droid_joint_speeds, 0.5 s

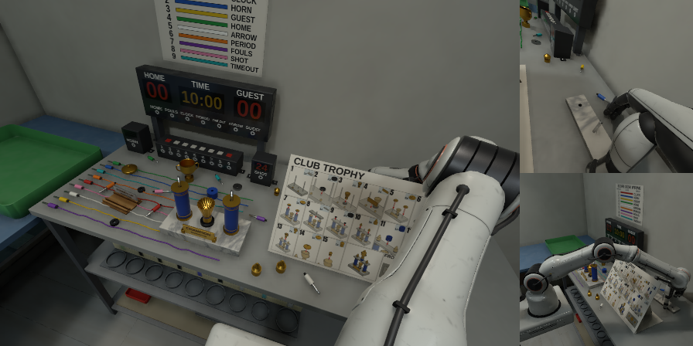R joints 26 62 58 26 68 -103, 765 -178 23, -10 13 -99, 80 60 0, 108, tips 23 2 177, 34 131 178, 9 131 178, -14 57 93, -30 56 84. Torso joints 574. Base. Camera 21 93 634, 77 16 -62, 27 -96 8

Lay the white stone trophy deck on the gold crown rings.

[-0.03, -0.03, 0.04, 0.09, -0.29, 0.17, 0.39, 0.001, 0.021, 0.000, -0.001, -0.010, 0.000, 0.001, -0.009, -0.002, 0.000, 0.000, -0.011, 0.001, 0.004, -0.009, 0.000, 0.000, 0.000, 0.000]
